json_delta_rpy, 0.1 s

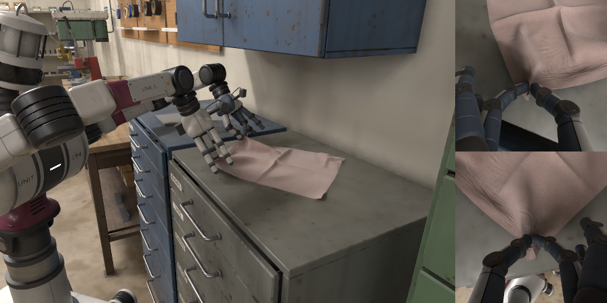R 566 206 1143, 33 25 -91, 60 -80 0, 0, tips 0 -7 146, 23 78 145, 0 10 148, -23 78 145. L 589 412 1140, 52 -25 -82, -46 -89 -2, 0, tips 0 6 145, 23 -86 142, 0 -11 147, -23 -85 143. Camera 875 -610 1489, -29 89 -36, 95 31 0

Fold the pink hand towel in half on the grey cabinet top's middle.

{"right": {"position": {"x": -2.1, "y": -5.2, "z": 9.1}, "rotation": {"roll": 0.3, "pitch": -0.6, "yaw": 1.4}, "thumb": {"thumb_x": 0.0, "thumb_y": -4.1, "thumb_z": 3.5}, "middle": {"middle_x": 0.0, "middle_y": 6.0, "middle_z": 5.5}}, "left": {"position": {"x": -6.5, "y": -5.5, "z": 9.6}, "rotation": {"roll": -0.8, "pitch": -2.4, "yaw": 0.9}, "index": {"index_x": 0.0, "index_y": 1.1, "index_z": 0.3}}}
